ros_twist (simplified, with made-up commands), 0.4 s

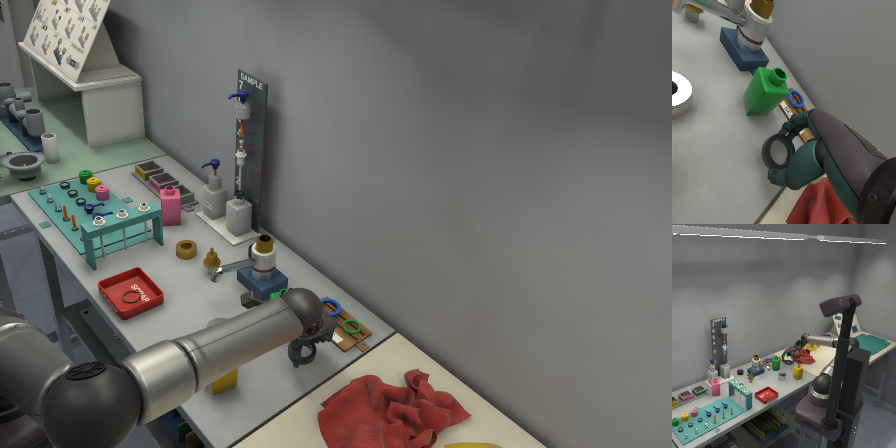R 480 -308 47, 0 0 -100, 96 29 0, 52, tips 15 12 125, 24 79 125, 7 79 126, -10 43 56, -22 42 51. Base. Camera -160 -702 857, 72 41 -55, 56 -82 13

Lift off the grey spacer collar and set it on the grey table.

twist: {linear: {x: 0.000, y: -0.002, z: -0.047}, angular: {x: 0.00, y: 0.00, z: 0.00}}
gripper: {position: 0.037}
thumb: {thumb_x: -0.003, thumb_y: -0.024, thumb_z: 0.003}
index: {index_x: 0.003, index_y: 0.012, index_z: 0.000}
middle: {middle_x: 0.000, middle_y: 0.011, middle_z: 0.003}
ring: {ring_x: 0.000, ring_y: 0.000, ring_z: 0.000}
little: {little_x: 0.000, little_y: 0.000, little_z: 0.000}
cmd_vel: {linear: {x: 0.000, y: 0.000}, angular: {z: 0.000}}
